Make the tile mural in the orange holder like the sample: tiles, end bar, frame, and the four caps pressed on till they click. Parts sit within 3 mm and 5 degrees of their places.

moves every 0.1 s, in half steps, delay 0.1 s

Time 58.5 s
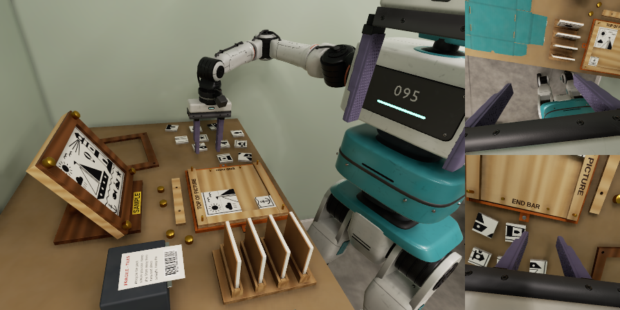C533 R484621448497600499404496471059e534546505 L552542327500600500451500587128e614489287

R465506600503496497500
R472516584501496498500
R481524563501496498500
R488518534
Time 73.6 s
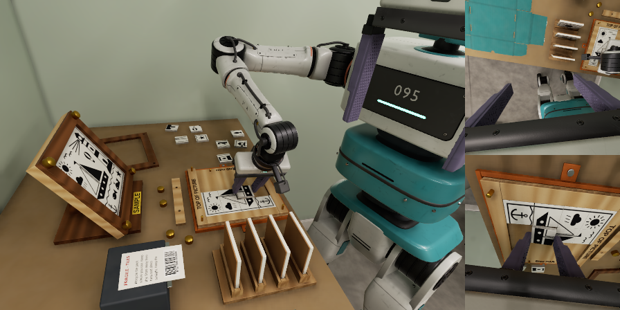C533 R513626403482588544403491479047e499542439 L552542327500600500451500587128e614489287

hold
R501500498500500500510
R501500498498500500506
hold
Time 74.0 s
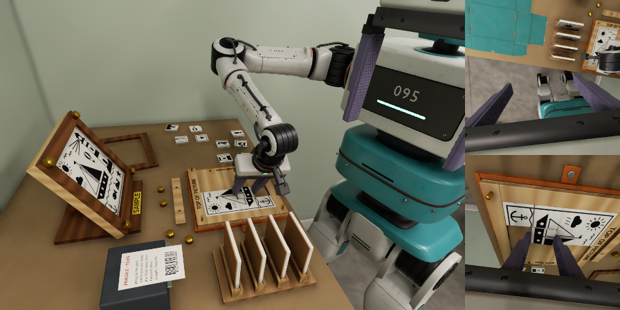C533 R513627403482588545403491479047e499543438 L552542327500600500451500587128e614489287

hold
hold
hold
R498500500
R496500499
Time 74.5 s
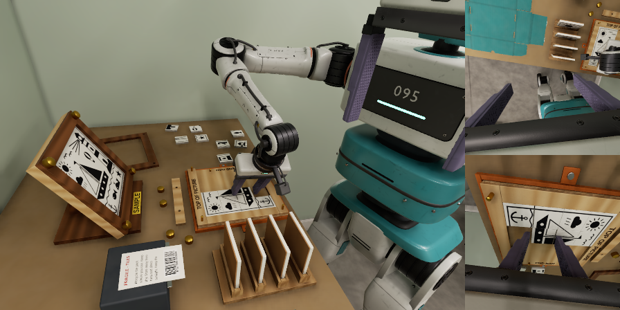C533 R513627402482588544403490479053e499543438 L552542327500600500451500587128e614489287

R491500496
hold
R498500499
hold
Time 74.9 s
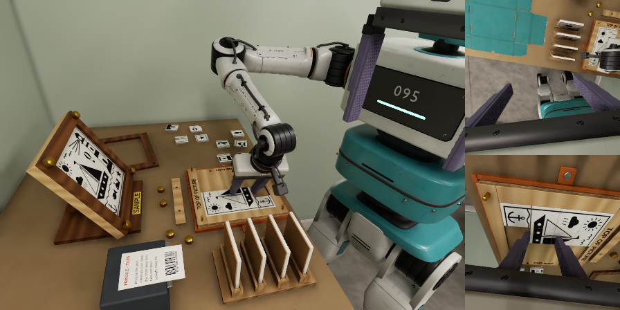C533 R512627402482588544403491479053e499543438 L552542327500600500451500587128e614489287

hold
R500484500
R500468506500500500506
R487464528496500499500
R468472552491498496500
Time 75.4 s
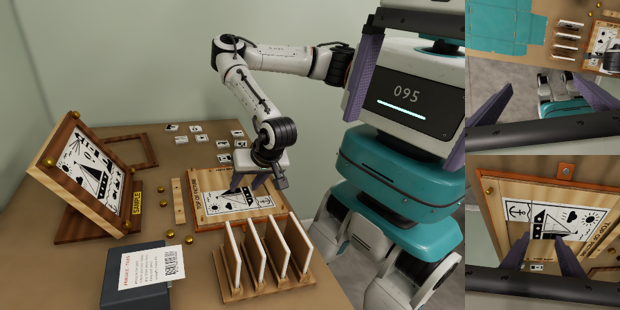C533 R512622403482588543403491479053e499541440 L552542327500600500451500587128e614489287

R454484570488498495500
R450496579488500495500
R448500581488500495500
R448500579490498494500e548502616
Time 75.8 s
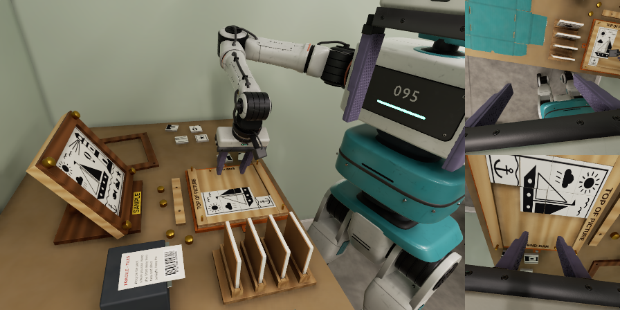C533 R502620419485593535403492479059e502539464 L552542327500600500451500587128e614489287

R446502580490498494500
R446502580488498495500
R446502582489498497500
R446500580489498497500
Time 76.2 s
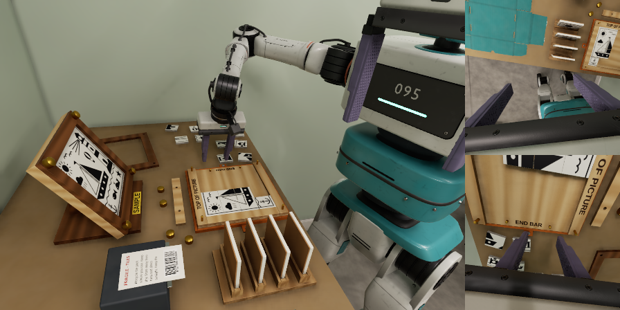C533 R490620436489596526403495478059e514541487 L552542327500600500451500587128e614488287

R446500580488498495500
R448500579488498495500
R448502581491500496500
R448502579491500496500
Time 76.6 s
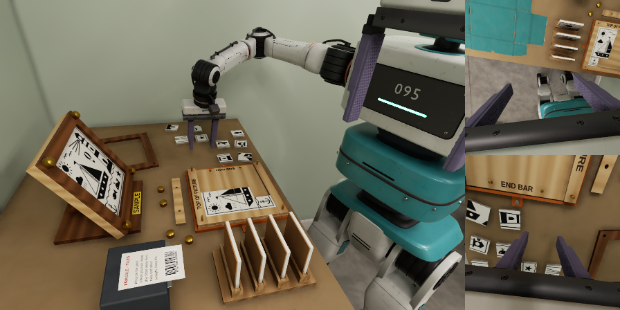C533 R478620454493598517403497477059e527544501 L552542327500600500451500587128e614488287

R446500580489498497500
R446500580489498497500
R446504580489498497500
R449508577489498497500
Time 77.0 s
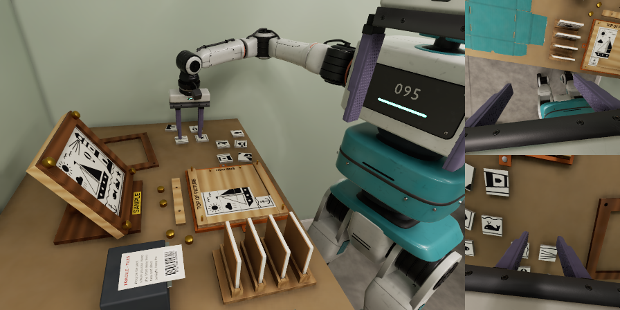C533 R466620471497600508403499477059e532545505 L552542327500600500451500587128e614488287

R458518562489498497500
R468524545491498496500
R481516523
R494506508498500500500
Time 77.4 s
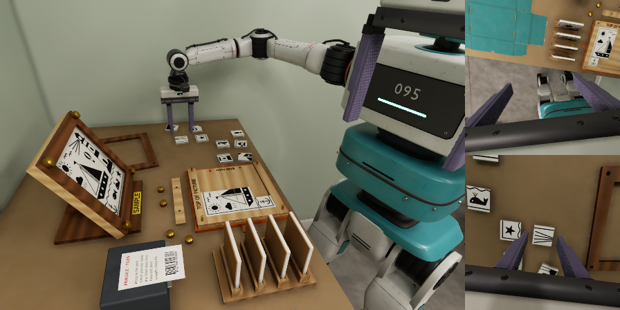C533 R458624484501600500403501476059e530545503 L552542327500600500451500587128e614488287

R500500500
hold
hold
hold
hold
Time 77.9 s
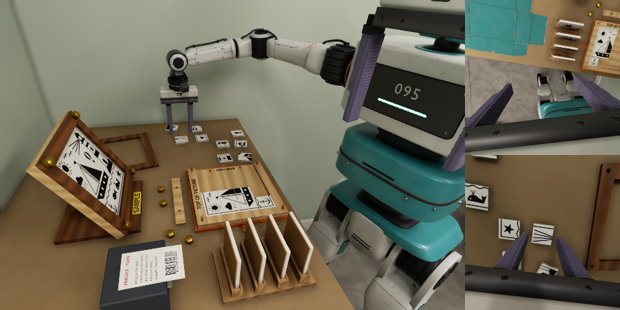C533 R458624484500600500403500476059e530545503 L552542327500600500451500587128e614488287

R500500498
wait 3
R502516500
R502530500
R500532502
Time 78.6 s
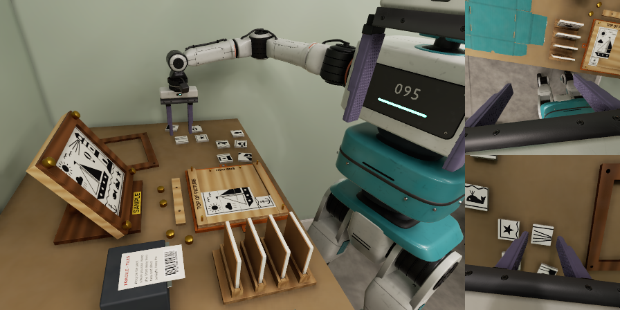C533 R458626484500600500403500476059e529545503 L552542327500600500451500587128e614488287

R500526502
R500518500
R500510500
hold
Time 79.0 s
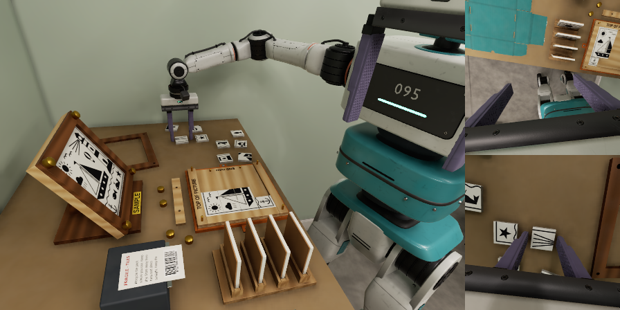C533 R458632484500600500403500476059e528546502 L552542327500600500451500587128e614488287

hold
R500500500502500500460
R500500500502500500460
R500500498500500500460
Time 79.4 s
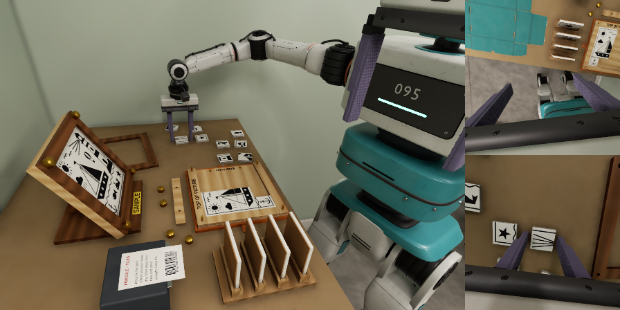C533 R458632484500600500403500476059e528546502 L552542327500600500451500587128e614488287

hold
R500500500500500500490
R500500502500500500490
R500496500500500500490
R500484500
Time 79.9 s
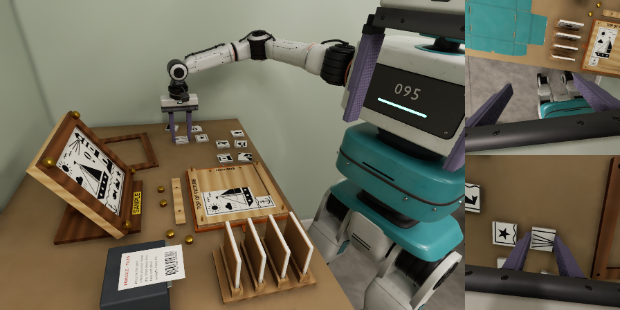C533 R458632484500600500403500476047e528546502 L552542327500600500451500587128e614488287

R501470496500502500500
R510458473498512500500
R520450448498524499500
R529452429498530499500
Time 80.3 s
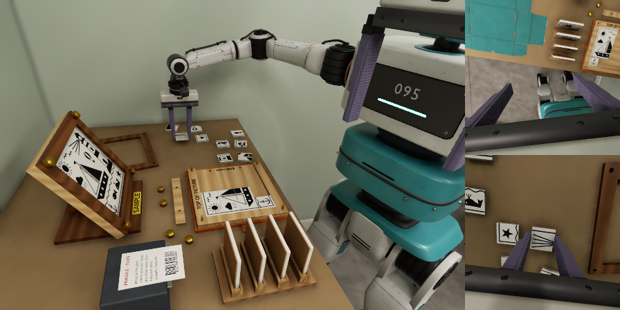C533 R459626481500600500402500480047e530545503 L552542327500600500451500587128e614488287

R532462415498530499500
R535478409495530497500
R536492406495530497500
R538500404497530497500
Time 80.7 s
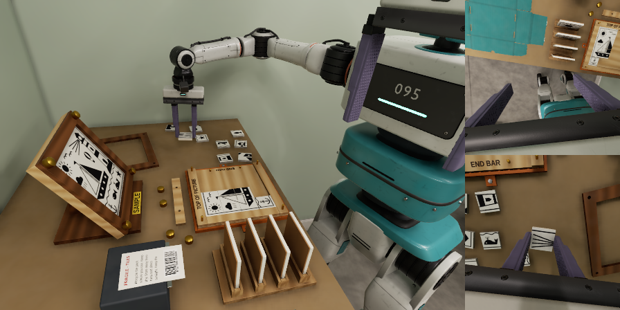C533 R465618464500600498400500502047e530545503 L552542327500600500451500587128e614488287

R537502402497530497500
R538500404495532497500
R538500404495532497500e473490476 Le500500500
R538500404495530497500
